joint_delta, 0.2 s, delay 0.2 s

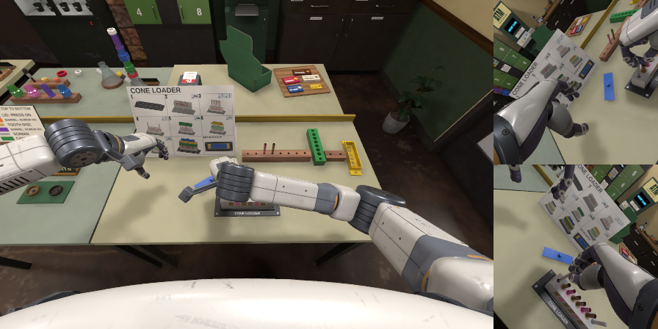R joints 43 14 -76 113 12 -89 62, 434 79 156, 5 2 -100, 93 35 5, 0, tips 15 40 124, 24 57 126, 6 48 125, -10 41 61, -21 40 55. L joints 55 76 -70 126 56 -50 33, 464 268 216, 0 0 -100, -91 41 0, 59, tips 15 -9 124, 24 -84 126, 6 -84 125, -10 -40 66, -22 -39 60. Torso joints 784. Base. Head 0 55. Camera 122 1 707, 57 0 -82, 0 -100 0

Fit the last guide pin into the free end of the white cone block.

R496504498497496509500501t500504499i499497499m500500499r500500500l501500501 L500500500500500500500501t500500500i500500500m500500500r500500499l500500500 B500500500 E500500
